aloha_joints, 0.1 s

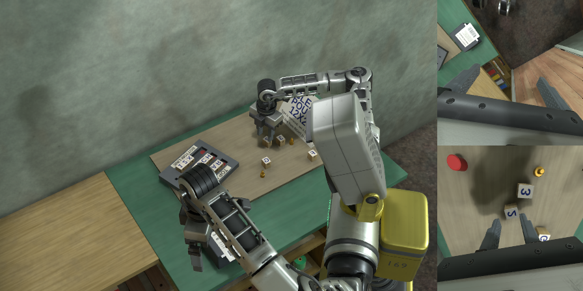R joints 115 90 -122 104 -92 83 134, 351 -469 67, 1 0 -100, -87 49 0, 37. L joints -21 144 55 82 139 -110 37, 371 233 448, 0 0 -100, 0 100 0, 110. Torso joints 382. Base. Camera 160 836 1453, 18 -65 -74, -97 -23 -4
[-0.375, 2.514, 0.955, 1.425, 2.432, -1.919, 0.650, 1.00, 2.000, 1.577, -2.128, 1.823, -1.605, 1.442, 2.331, 0.34, 0.382, 0.000, 0.000, 0.000]

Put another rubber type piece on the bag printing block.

[-0.374, 2.514, 0.955, 1.426, 2.431, -1.918, 0.650, 1.00, 1.994, 1.598, -2.124, 1.824, -1.611, 1.453, 2.318, 0.34, 0.382, 0.000, 0.000, 0.000]
